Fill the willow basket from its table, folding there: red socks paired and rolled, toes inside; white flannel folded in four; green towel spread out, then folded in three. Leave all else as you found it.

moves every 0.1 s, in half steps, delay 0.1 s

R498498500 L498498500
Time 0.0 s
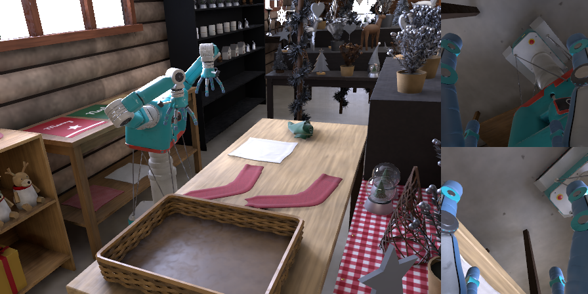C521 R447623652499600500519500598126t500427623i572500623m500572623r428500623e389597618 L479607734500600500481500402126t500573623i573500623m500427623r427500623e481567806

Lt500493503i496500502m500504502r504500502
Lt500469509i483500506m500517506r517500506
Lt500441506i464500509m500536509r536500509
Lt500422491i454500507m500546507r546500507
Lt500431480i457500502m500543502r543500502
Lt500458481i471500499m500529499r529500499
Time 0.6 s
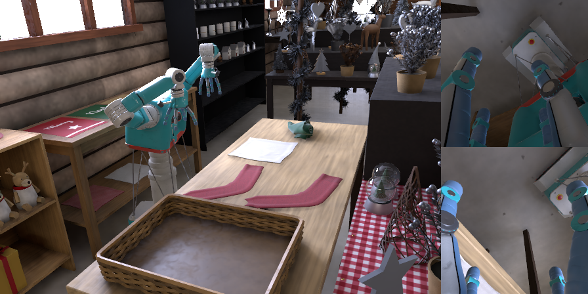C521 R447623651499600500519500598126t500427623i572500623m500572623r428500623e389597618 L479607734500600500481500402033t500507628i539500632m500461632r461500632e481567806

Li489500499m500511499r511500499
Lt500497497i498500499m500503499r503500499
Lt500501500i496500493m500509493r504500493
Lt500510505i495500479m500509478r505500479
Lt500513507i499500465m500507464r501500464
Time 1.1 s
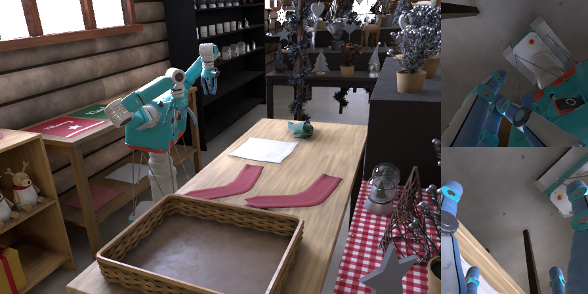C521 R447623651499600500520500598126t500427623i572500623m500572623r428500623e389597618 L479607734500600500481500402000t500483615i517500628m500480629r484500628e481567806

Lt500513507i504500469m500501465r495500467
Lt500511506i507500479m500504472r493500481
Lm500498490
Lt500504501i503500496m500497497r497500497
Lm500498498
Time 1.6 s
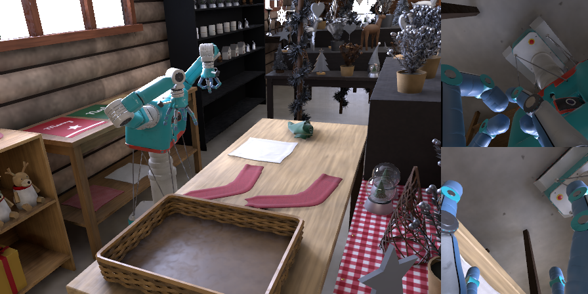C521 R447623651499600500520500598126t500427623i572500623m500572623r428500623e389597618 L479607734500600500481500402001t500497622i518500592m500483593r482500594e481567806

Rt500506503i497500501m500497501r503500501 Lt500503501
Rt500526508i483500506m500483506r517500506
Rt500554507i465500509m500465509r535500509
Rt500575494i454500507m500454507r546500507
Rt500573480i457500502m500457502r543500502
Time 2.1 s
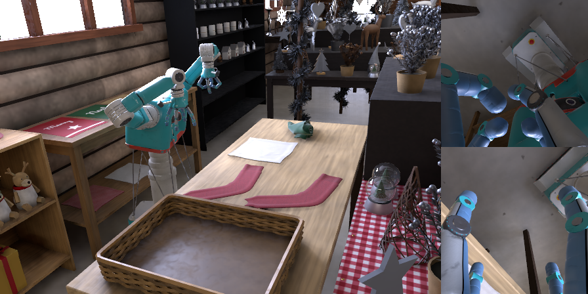C521 R447623651499600500519500598079t500462632i554500630m500554630r446500630e389597618 L479607734500600500481500402005t500500623i519500591m500481591r481500591e481567806

Rt500548480i471500499m500471499r529500499
Ri492500499m500492499r508500499
Rt500505496i497500499m500498500r503500499
Rt500501499i495500493m500493493r505500493
Rt500489506i492500479m500490478r508500479
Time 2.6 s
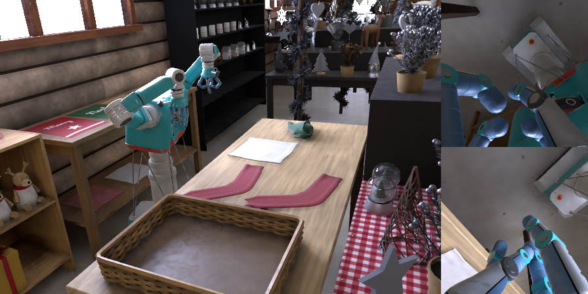C521 R447623651499600500519500598000t500519615i521500631m500525632r479500631e389597618 L479607734500600500481500402005t500500623i519500591m500481591r481500591e481567806

Rt500483508i498500465m500495463r502500465
Rt500483508i504500469m500498465r496500469
Ri508500479m500497473r492500479
Rm500501488
Rt500498501i503500496m500502496r497500496
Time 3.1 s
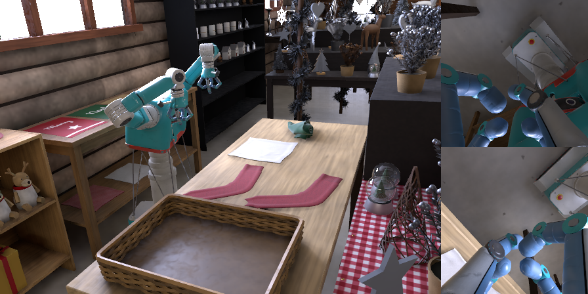C521 R447623651499600500519500598003t500502623i517500593m500518594r483500593e389597618 L479607734500600500481500402005t500500623i519500591m500481591r481500591e481567806

Lt500499499m500501501
Lt500505501m500506502
Lt500513503
Lm500506502
Lt500513502m500506502
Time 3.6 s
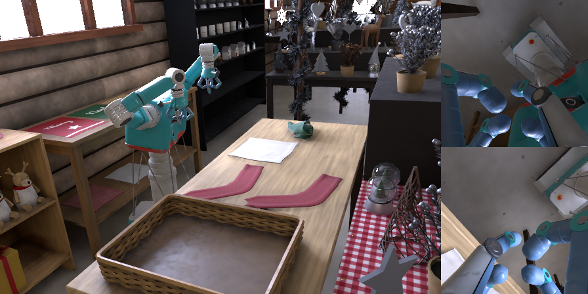C521 R447623651499600500519500598005t500500623i519500591m500519591r481500591e389597618 L479607734500600500481500402010t500509625i519500591m500486593r481500591e481567806

Lt500513502m500506501
Lt500513501m500506501
Lt500513500m500505502
Lt500513500m500503503
Lt500508499m500501504
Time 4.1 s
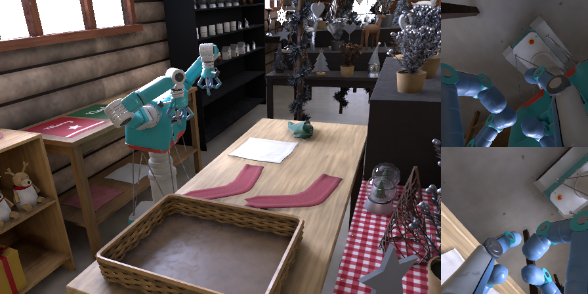C521 R447623651499600500519500598005t500500623i519500591m500519591r481500591e389597618 L479607734500600500481500402021t500528626i519500591m500493596r481500591e481567806

Lt500502498m500500504
Lt500498498m500499505
Lt500496498m500499505
Lt500496498m500499505
Lt500496497m500498505
Lt500496497m500498505
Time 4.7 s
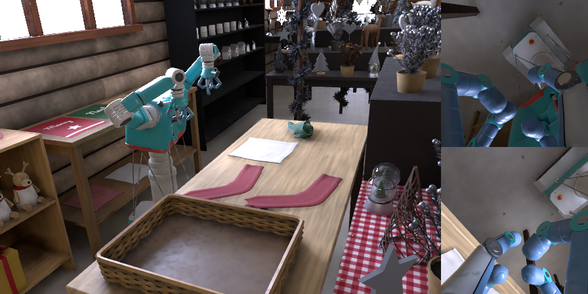C521 R447623651499600500519500598005t500500623i519500591m500519591r481500591e389597618 L479607734500600500481500402021t500527623i519500591m500492605r481500591e481567806

L498494502t500496497m500498505
Lt500496498m500497505
Lm500497504
Lt500499500m500497504
Lm500497504
Rt500500498m500494502 Lt500501501m500497504
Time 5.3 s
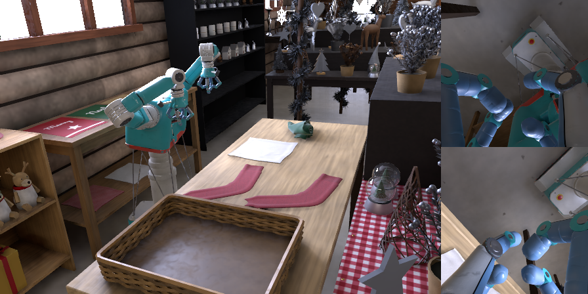C521 R447623651499600500519500598005t500500623i519500591m500519591r481500591e389597618 L479607735500600500481500402021t500522620i519500591m500487613r481500591e481567806

Rt500489503 Lm500497504
Rt500487503m500494502 Lm500497504
Rt500487503m500494502 Lm500497504
Rt500487502m500494501 Lm500496504
Rt500487501m500494501 Lm500496504
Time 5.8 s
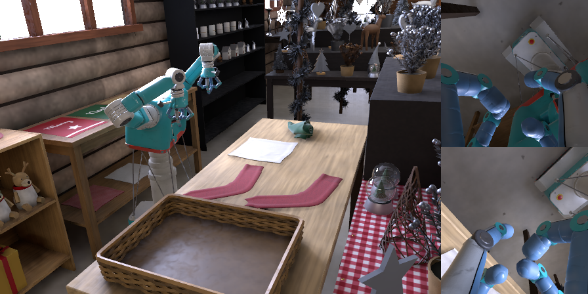C521 R447623651499600500520500598012t500486626i519500591m500511594r481500591e389597618 L479607735500600500481500402027t500523621i519500591m500482619r481500591e481567806

Rt500487501m500494502 Lm500496503
Rt500487500m500496502 Lm500496503
Rt500490499m500498503
Rt500494499m500500504
Rt500499498m500501505
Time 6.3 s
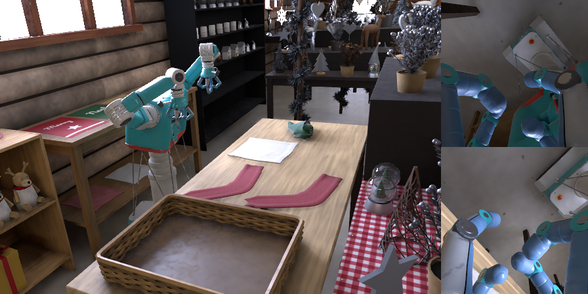C521 R447623651499600500520500598024t500469626i519500591m500506598r481500591e389597618 L479607735500600500481500402032t500523621i519500591m500477623r481500591e481567806

Rt500503498m500501505
Rt500504498m500501505
Rt500505498m500502505
Rt500504497m500502505
R498496502t500504497m500502505
R498494502t500504497m500503505
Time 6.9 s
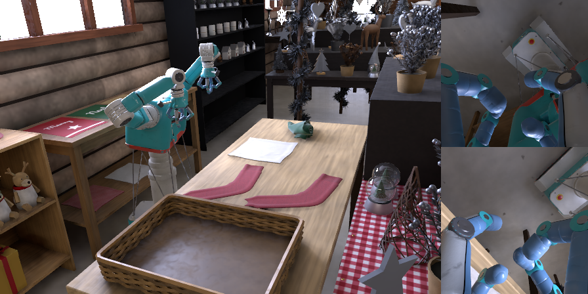C521 R447623651499600500520500598021t500475622i519500591m500509606r481500591e389597618 L479607735500600500481500402032t500523621i519500591m500477623r481500591e481567806

Rm500503505
Rm500503504
Rm500503504
Rt500500501m500503504
R498494500t500499501m500503504 L498494500
R498486500m500503504e498490500 L496484499e504496499
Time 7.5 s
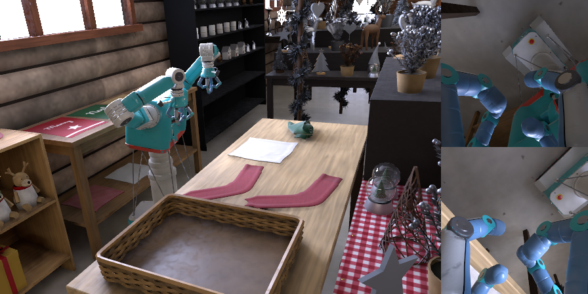C521 R447623652499600500520500598023t500478620i519500591m500514614r481500591e389597619 L479607735500600500481500402032t500523621i519500591m500477623r481500591e481567806

R498474502m500503504e496476499 L496472501e507488497
R498462502500500498500m500504504e496464501 L496464501e504478499
R496454501m500504504e495458503 L498456502500500498500e501472496
R498446500m500504503e497452504 L498446500e497468495
R498448500m500504503e499450504 L498446500e497466495
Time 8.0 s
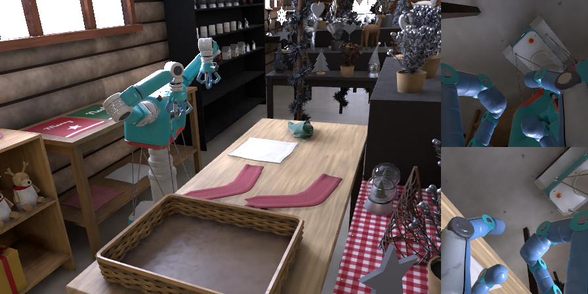C521 R446613652500600500520500598029t500477621i519500591m500519620r481500591e389587619 L479597735501600500481500402032t500523621i519500591m500477623r481500591e481560805

R498454502m500503502e495452503 L498456500e498466498
R498458502e495452503 L500458500e498466500
R500458500e495452503 L500456500e498464500
R500456500e495452503 L498456502e496462499
R498456500e495452503 L498456500e498464500
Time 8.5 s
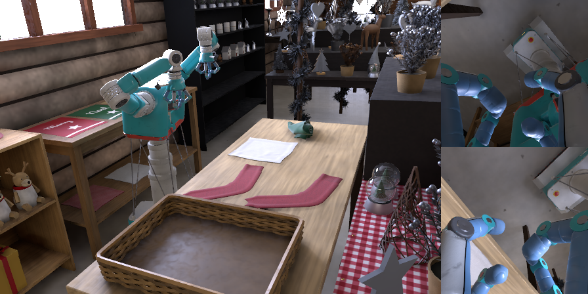C521 R446601652500600500519500598032t500477621i519500591m500522623r481500591e387574620 L479585735501600500481500402032t500523621i519500591m500477623r481500591e480550805

R498456500e493450503 L500456500e498464500
R498452500e493446505 L500452500e496460499
R500452502e493446505 L500454500e496462499
R500456500e495448505 L498456500e498464500
R498458500e495450505 L498458502e500464500
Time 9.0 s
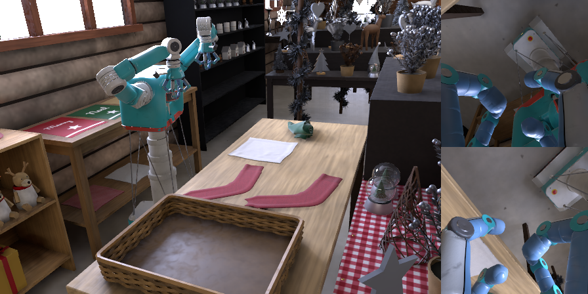C521 R446589652500600500519500598032t500477621i519500591m500523623r481500591e386560621 L479573734501600500481500402032t500523621i519500591m500477623r481500591e479540804

R498454500e495450505 L500456500e498462500
R500456500e495450505 L500456500e498464498
R500458500e495450505 L500458500e500466498
R500460500e495450505 L500460500e502466500
R498466502e495452503 L500466500e504468501
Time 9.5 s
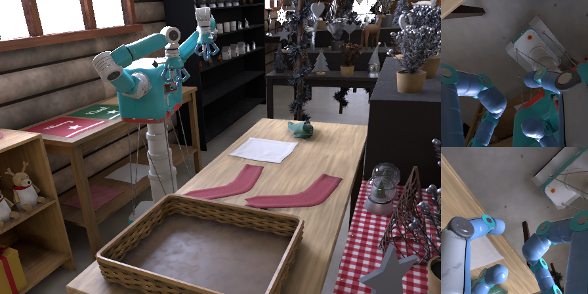C521 R447578651500600500519500598032t500477621i519500591m500523623r481500591e384546623 L479562734500600500481500402032t500523621i519500591m500477623r481500591e479530804

R498476502e495462503 L498476500e506478501
L498488500500500502500
R500496500500500502500
hold
hold
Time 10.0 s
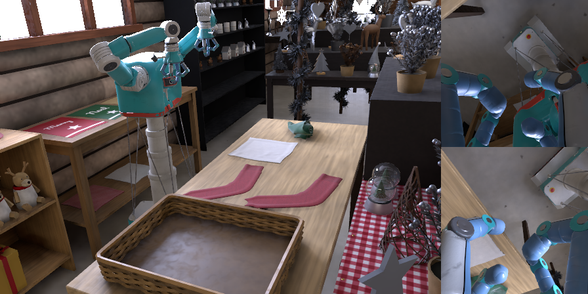C521 R447574652499600500519500598032t500477621i519500591m500523623r481500591e384540623 L479558734500600500481500402032t500523621i519500591m500477623r481500591e480527804

hold
R498496500
R500496500500500498500
R501498504502498498500
R502502512507494497500
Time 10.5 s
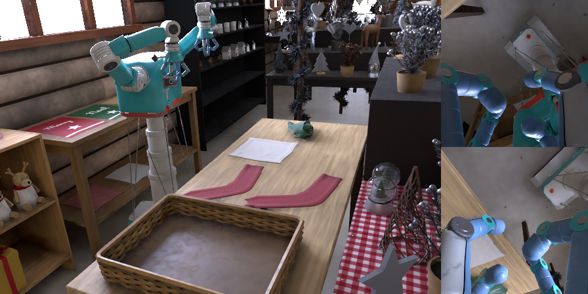C521 R447574652499600500519500598032t500477621i519500591m500523623r481500591e384540623 L479558734500600500481500402032t500523621i519500591m500477623r481500591e480527804

R503506519512490498500
R506508525517486496500
R510510532521482493500
R512510540526478490500
R514510546530478488500
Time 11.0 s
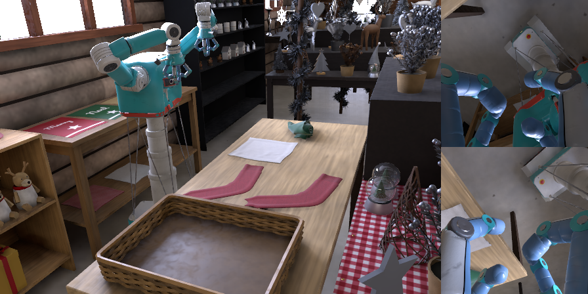C521 R449577659503599516506484599032t500477621i519500591m500523623r481500591e383542622 L479558734500600500481500402032t500523621i519500591m500477623r481500591e480527804

R515508551535476485500
R518504557537476481500
R519498561542478478500
R521492562544478474500
R524484560545482470500
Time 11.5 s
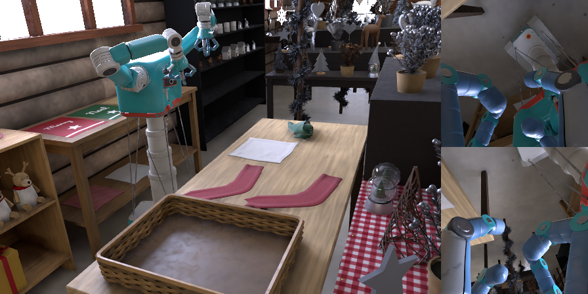C521 R455578675512586550480453586032t500477621i519500591m500523623r481500591e383546621 L479558734500600500481500402032t500523621i519500591m500477623r481500591e480527804

R528476557547488466500
R531470551548492462500
R536464542546500460500
R542460530546508460500
R548460515544516460500
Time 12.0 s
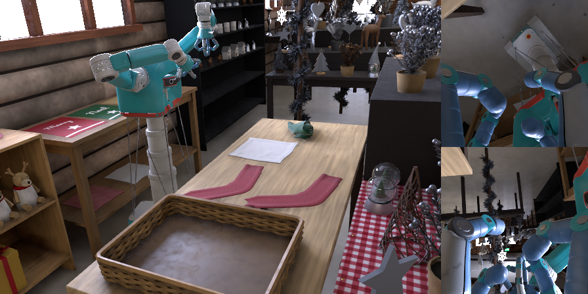C521 R465570690531549581454433558032t500477621i519500591m500523623r481500591e381553618 L479558734500600500481500402032t500523621i519500591m500477623r481500591e480527804

R553464498538526461500
R555468480533536464500e489536490
R558476464529544470500e489532492
R558486450522550475500e489528494
R554490437519556482500e488526496
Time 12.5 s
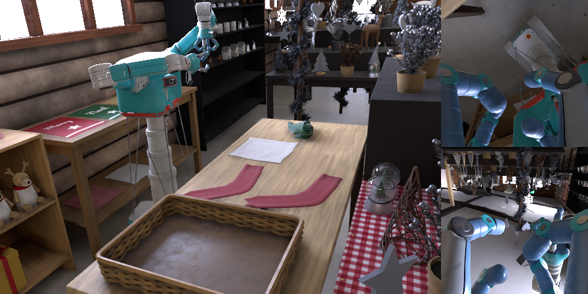C521 R481561685566507575448433552032t500477621i519500591m500523623r481500591e379561616 L479558734500600500481500402032t500523621i519500591m500477623r481500591e480527804

R549492426515558492500
R542494421512558502500e495526495
R532496420507556509500e497524495
R524502421500552516500e502514498
R515506425491546523500e506506499
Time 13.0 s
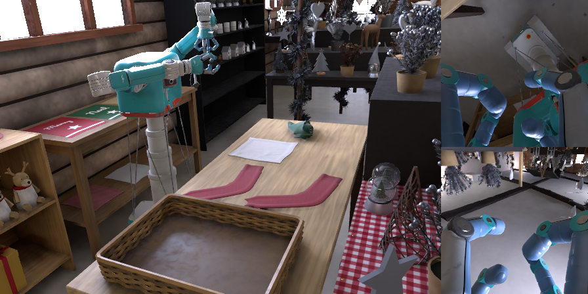C521 R493561663595501531479428566032t500477621i519500591m500523623r481500591e378567615 L479558734500600500481500402032t500523621i519500591m500477623r481500591e480527804

R508510430484540530500e510496499
R497518439480532538500e510486501
R485526449479524546500e508482501
R473532462478516551500e508474503
R462536472480510556500
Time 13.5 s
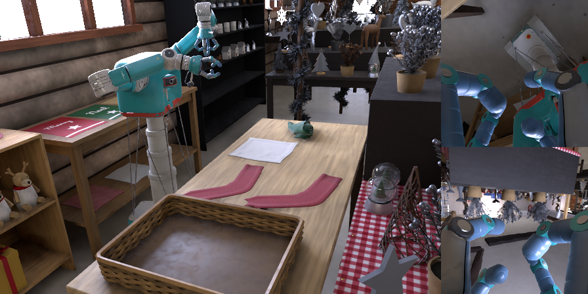C521 R493567645593536499524441577032t500477621i519500591m500523623r481500591e380563615 L479558734500600500481500402032t500523621i519500591m500477623r481500591e480527804

R452536481482504558500
R443532492486498559500
R437524501488492559500
R434518509490488557500
R431510514491484551500
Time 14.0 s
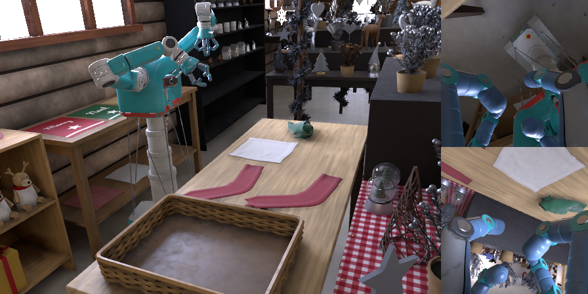C521 R477577642561579491546474585032t500477621i519500591m500523623r481500591e381552618 L479558734500600500481500402032t500523621i519500591m500477623r481500591e480527804

R431502516493482548500
R433498517497480546500
R439492519500480542500
R443488520501478536500
R449486517502480531500
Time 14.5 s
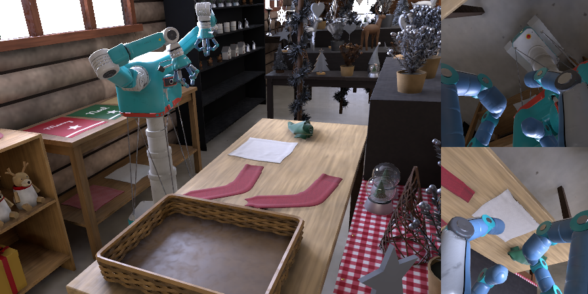C521 R459578647524597496536495593032t500477621i519500591m500523623r481500591e382545621 L479558734500600500481500402032t500523621i519500591m500477623r481500591e480527804

R455486516500482526500
R464486513501484522500
R470486512501488518500
R477488509502490514500
R485492504501494508500
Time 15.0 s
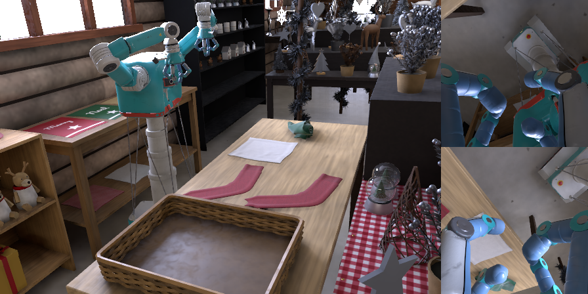C521 R448575651503600499522500598032t500477621i519500591m500523623r481500591e383541623 L479558734500600500481500402032t500523621i519500591m500477623r481500591e480527804

R492496501501498504500
R496496501
R500498502500500500500
hold
R498498500
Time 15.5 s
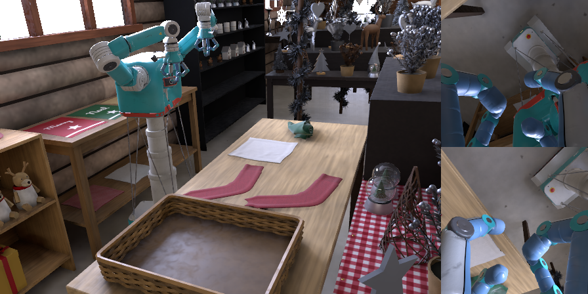C521 R447574652500600500520500598032t500477621i519500591m500523623r481500591e383540623 L479558734500600500481500402032t500523621i519500591m500477623r481500591e480527804

L503502507
L513514520500498500500e508498527
L527530538500496500500e516500547
L538544556500494500500e527514563
L545554565500494500500
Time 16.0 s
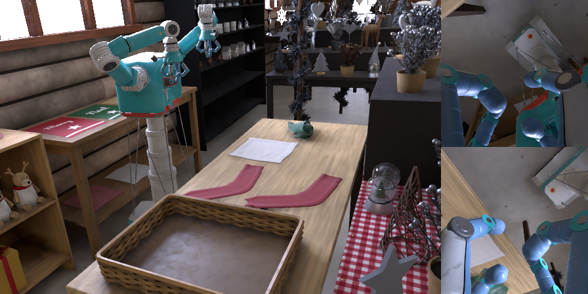C521 R447574652500600500520500598032t500477621i519500591m500523623r481500591e383540623 L483563740500600500482500402032t500523621i519500591m500477623r481500591e484528813

L549558568500494500500
L549560570500494500500
L549558570500494498500
L549558570500494498500
L549558570500494500500
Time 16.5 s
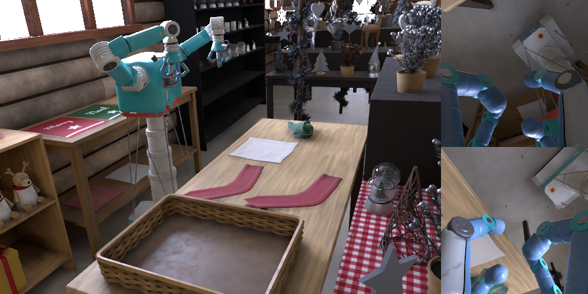C521 R447574652500600500520500598032t500477621i519500591m500523623r481500591e383540623 L497580759500600500488500401032t500523621i519500591m500477623r481500591e491538833

L549558570500494500500
L549558570502494500500
L549558570500494500500
L549558570500494500500e496532556
L549556568500494498500e493528551
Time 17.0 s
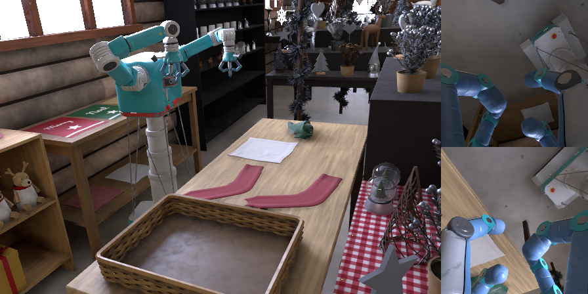C521 R447574652500600500520500598032t500477621i519500591m500523623r481500591e383541623 L513598780500600500495500400032t500523621i519500591m500477623r481500591e492548850

L547554565500494498500e495538546
L540548558500494500500
L532538547500496500500
L520522529
L506506511
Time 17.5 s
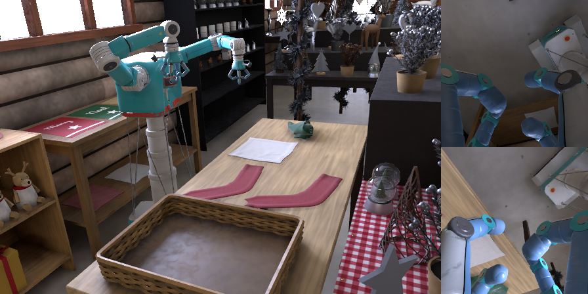C521 R447574652500600500520500598032t500477621i519500591m500523623r481500591e383541623 L523610793500600500499500400032t500523621i519500591m500477623r481500591e490556859

L500500502
hold
hold
hold
R500498498500502498500
R501500494502506498500
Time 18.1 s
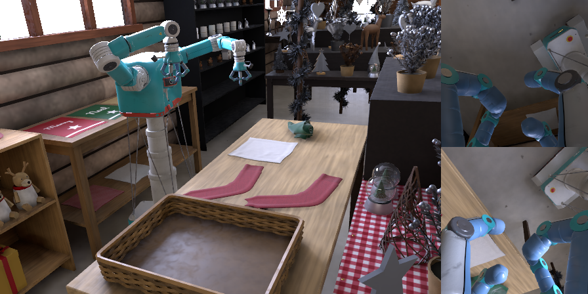C521 R447574651500600500520500598032t500477621i519500591m500523623r481500591e383541623 L523611794500600500499500400032t500523621i519500591m500477623r481500591e490556859

R504502488507512497500
R507504481509516495500
R509508477511520494500
R514514476513524494500
R518518476517528494500e501548480
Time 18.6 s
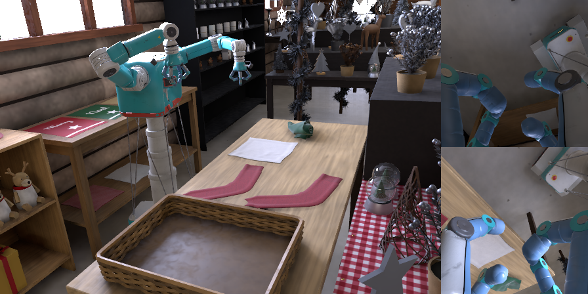C521 R450577647506599509536490593032t500477621i519500591m500523623r481500591e382548620 L523611794500600500499500400032t500523621i519500591m500477623r481500591e490556859

R522524477519530495500e507560477
R529528480521528495500e517564478
R537536485522528499500e525562481
R545540496524528501500e535562485
R553542508524526503500e550568487
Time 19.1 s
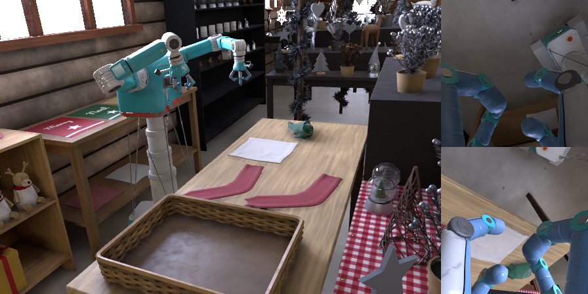C521 R459586643512596526559472576032t500477621i519500591m500523623r481500591e388564615 L523611794500600500499500400032t500523621i519500591m500477623r481500591e490556859

R562544519523524507500e564564493
R570546534521522509500e577556501
R572546551516518512500
R575540565512514514500
R574538577508510513500e598530524
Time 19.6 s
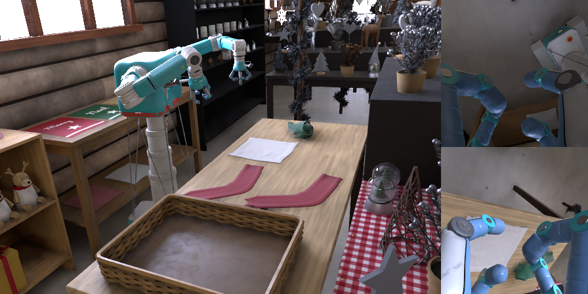C521 R478599654509591541575467558032t500477621i519500591m500523623r481500591e410580615 L523610794501600500499500400032t500523621i519500591m500477623r481500591e490556859

R572532589502508514500e600516533
R567526597496506516500e603502541
R560520602492504513500e600492549 L498496502500498500500
R550518602486504510500e593484554
R542514599483502508500e585474557
